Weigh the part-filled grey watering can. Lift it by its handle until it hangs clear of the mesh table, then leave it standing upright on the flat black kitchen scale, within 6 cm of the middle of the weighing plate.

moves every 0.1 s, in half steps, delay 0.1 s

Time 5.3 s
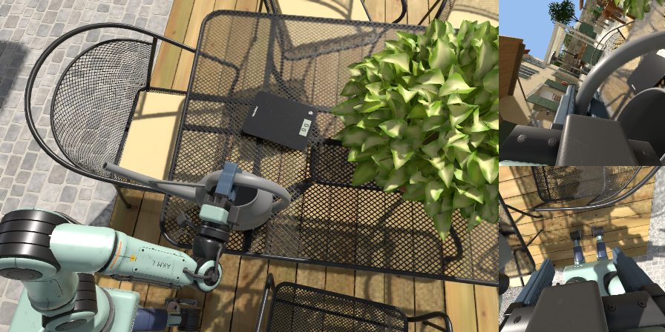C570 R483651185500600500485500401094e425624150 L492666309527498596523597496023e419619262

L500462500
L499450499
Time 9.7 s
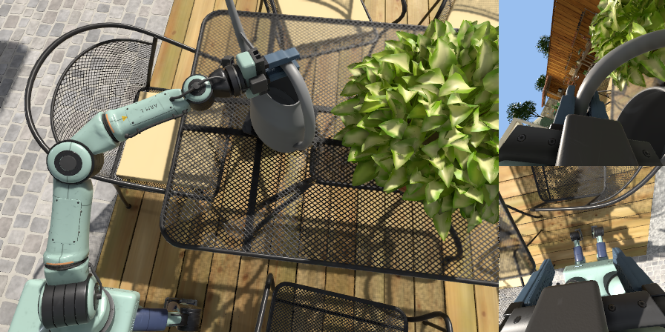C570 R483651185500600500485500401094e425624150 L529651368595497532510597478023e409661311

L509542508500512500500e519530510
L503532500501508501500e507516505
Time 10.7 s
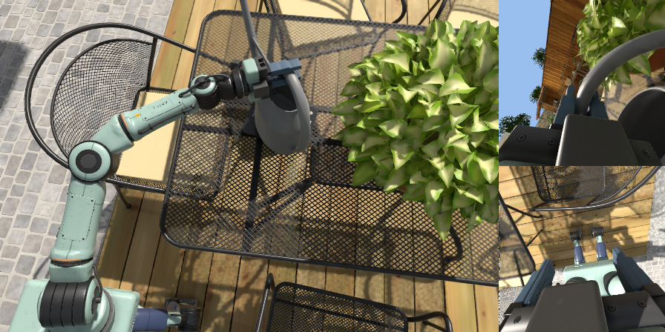C570 R483651185500600500485500401094e425624150 L531661369597497524509597479023e412667313

hold
L499504501497500500540
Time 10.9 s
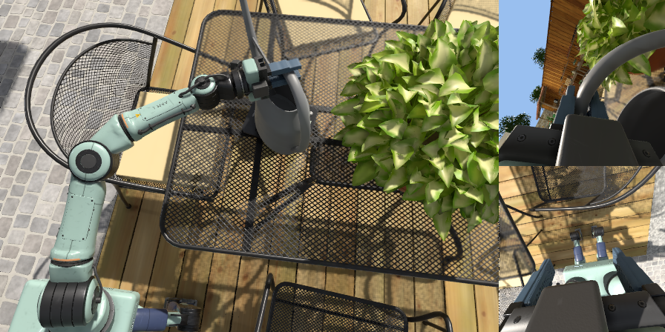C570 R483651185500600500485500401094e425624150 L531661369597497524509597479023e412667313

L499502501497500500540
L499500499497500500531e499490496
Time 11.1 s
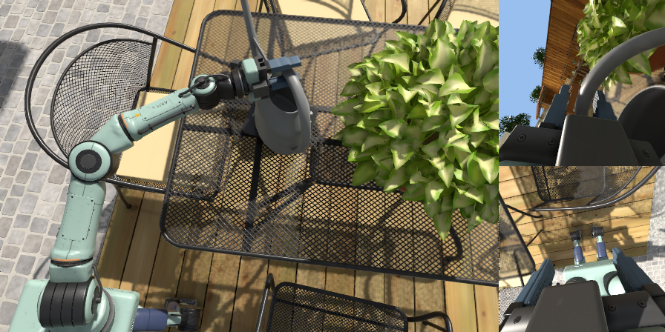C570 R483651185500600500485500401094e425624150 L531661369597497524509597478063e412667313

L497498497e499486496
L485498495e482484498
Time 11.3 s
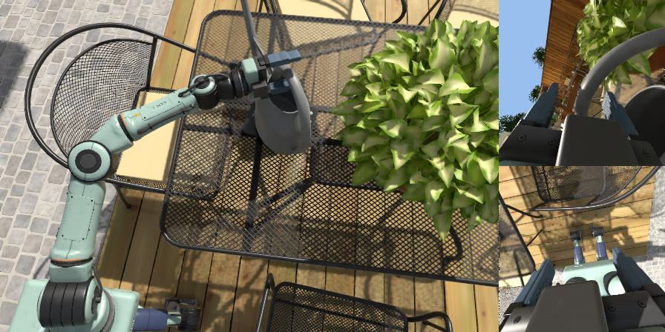C570 R483651185500600500485500401094e425624150 L531661369597497524509597477072e412667313

L466500492e459486502
L436502485
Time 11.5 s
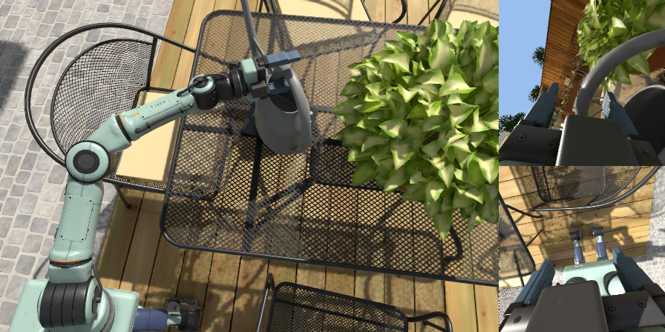C570 R483651185500600500485500401094e425624150 L529661369597497524509597477072e411666313

L411504478
L387504472
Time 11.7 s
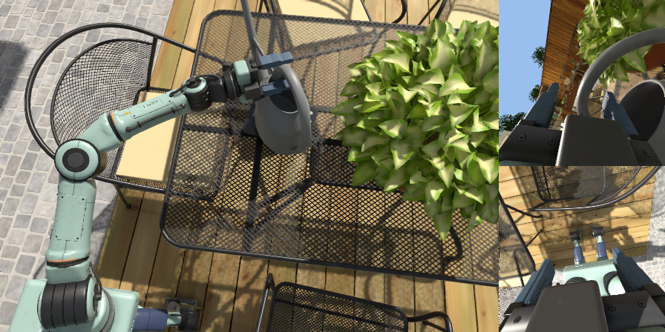C570 R483651185500600500485500401094e425624150 L524661368597497524509597477072e406664313

L377502467
L374502467
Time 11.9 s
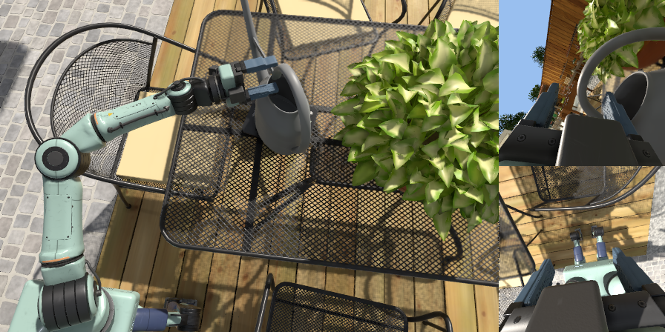C570 R483651185500600500485500401094e425624150 L514662365597497525509597477072e395665314

L383502468
L405502475
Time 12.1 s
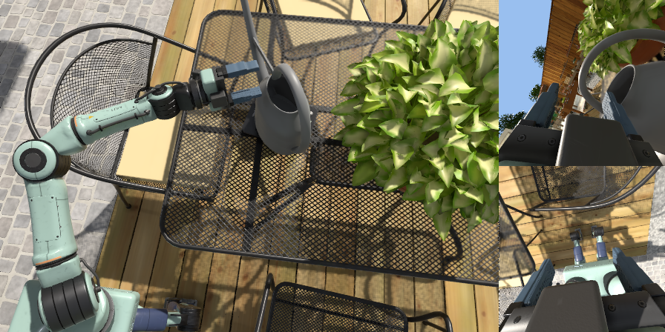C570 R483651185500600500485500401094e425624150 L501662362597497525509597477072e379665312

L430502482
L461500489
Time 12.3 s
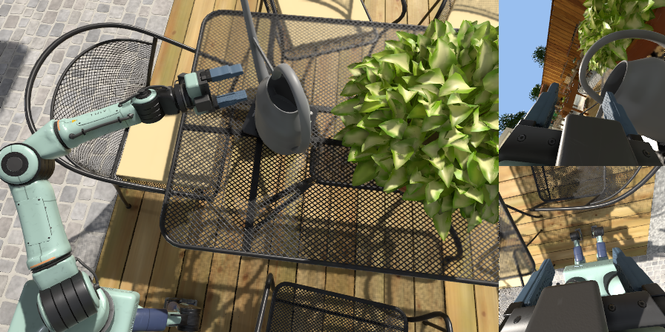C570 R483651185500600500485500401094e425624150 L495662360597497525509597477072e372665310

hold
hold
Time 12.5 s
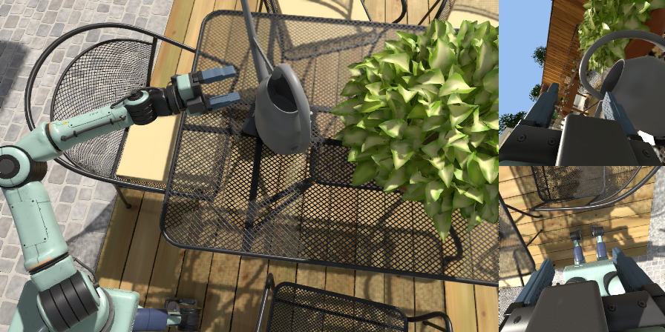C570 R483651185500600500485500401094e425624150 L492662360597497524509597477072e370664309

hold
L500500500
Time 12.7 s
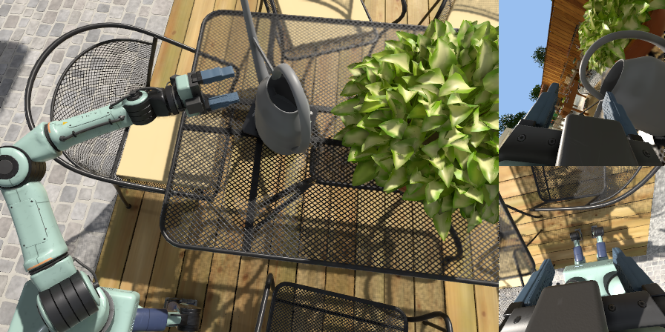C570 R483651185500600500485500401094e425624150 L492662360597497524509597477072e370664309

hold
hold
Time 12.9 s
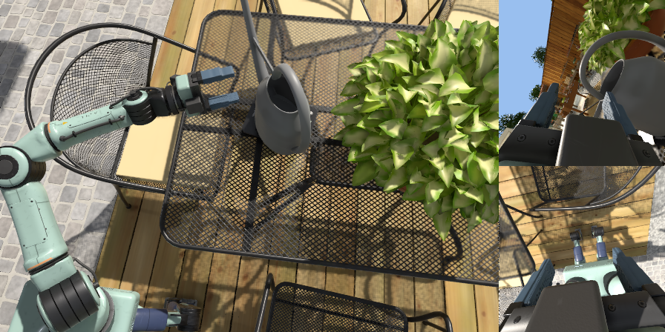C570 R483651185500600500485500401094e425624150 L492662360597497524509597477072e370664309

hold
hold
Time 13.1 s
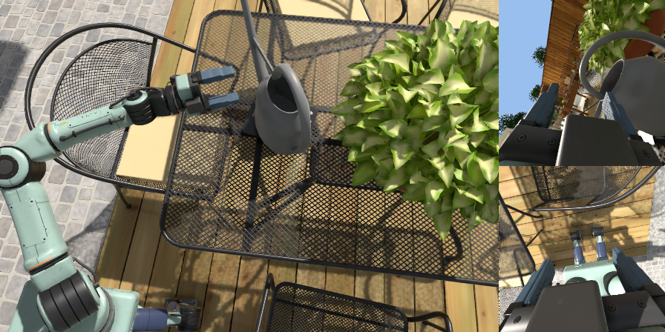C570 R483651185500600500485500401094e425624150 L492662360597497524509597477072e370664309

hold
hold
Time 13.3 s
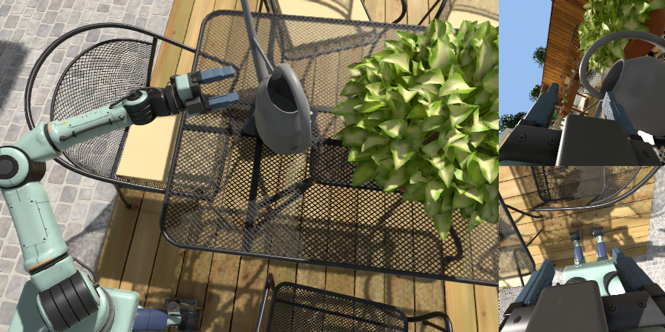C570 R483651185500600500485500401094e425624150 L492662360597497524509597477072e370664309

hold
hold
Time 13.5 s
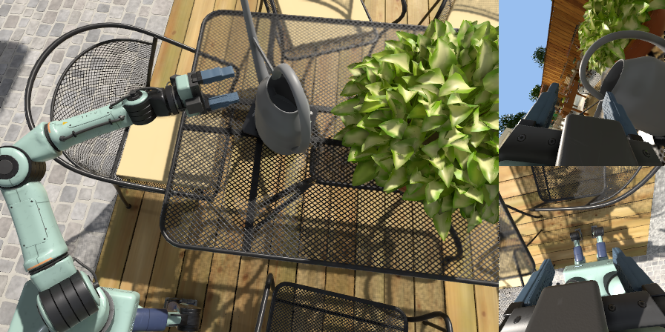C570 R483651185500600500485500401094e425624150 L492662360597497524509597477072e370664309

done
